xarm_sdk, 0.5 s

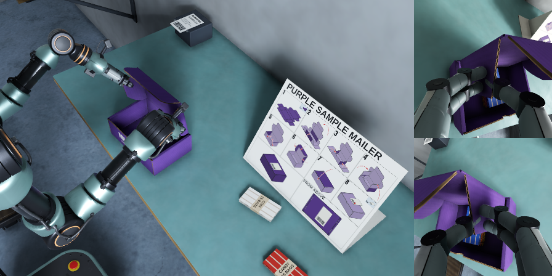R 550 -110 180, 53 48 -70, 20 -87 -45, 0, tips 0 -11 146, 12 3 145, -12 7 146. L 546 118 181, 55 -46 -70, -17 -88 45, 0, tips 0 11 146, 12 -4 145, -12 -7 146. Base. Camera 63 -839 1150, 42 49 -77, 76 -65 0
right.set_servo_cartesian([550.2, -109.8, 179.9, -147.1, -33.8, -7.1])
right.set_gripper_position(0)
right.move_thumb(0.0, -11.2, 146.3)
right.move_index(11.5, 3.2, 144.5)
right.move_middle(-11.5, 7.1, 145.7)
left.set_servo_cartesian([546.4, 117.6, 180.7, 147.1, -33.9, 9.1])
left.set_gripper_position(0)
left.move_thumb(0.0, 11.1, 146.4)
left.move_index(11.5, -3.6, 144.7)
left.move_middle(-11.5, -6.9, 146.0)
base.move(0.0, 0.0, 0.0)

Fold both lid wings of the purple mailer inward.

right.set_servo_cartesian([510.9, -104.4, 135.0, -132.8, -60.8, -20.4])
right.move_thumb(0.0, 15.1, 130.2)
right.move_index(11.5, -6.8, 139.6)
right.move_middle(-11.5, -13.0, 136.0)
left.set_servo_cartesian([507.0, 109.9, 135.9, 132.2, -60.6, 22.9])
left.move_thumb(0.0, -15.8, 131.0)
left.move_index(11.5, 7.4, 139.7)
left.move_middle(-11.5, 13.5, 136.6)
base.move(0.0, 0.1, 0.0)
